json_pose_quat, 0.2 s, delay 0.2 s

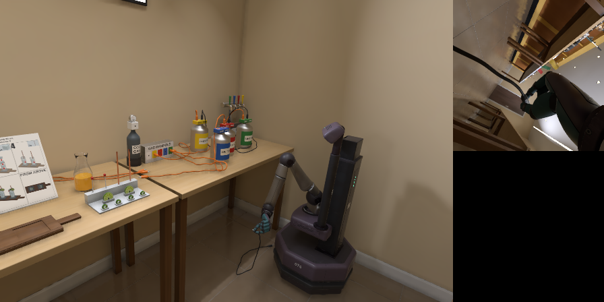R 210 472 461, 25 96 -11, -97 25 -2, 3, tips 17 34 124, 16 58 126, 7 45 63, -10 43 56, -22 41 51. Base. Camera -485 1684 1390, 59 -74 -30, -77 -64 7
{"arm": {"position": [0.210, 0.472, 0.461], "rotation": [0.529, -0.462, 0.585, 0.404], "gripper": 0.003, "thumb": [0.017, 0.034, 0.124], "index": [0.016, 0.058, 0.126], "middle": [0.007, 0.045, 0.063], "ring": [-0.010, 0.043, 0.056], "little": [-0.022, 0.041, 0.051]}, "base": [0.000, 0.000, 0.000]}

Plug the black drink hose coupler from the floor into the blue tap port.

{"arm": {"position": [0.208, 0.472, 0.469], "rotation": [0.537, -0.451, 0.583, 0.410], "gripper": 0.000, "thumb": [0.018, 0.049, 0.119], "index": [0.018, 0.045, 0.121], "middle": [0.007, 0.045, 0.062], "little": [-0.022, 0.042, 0.051]}}
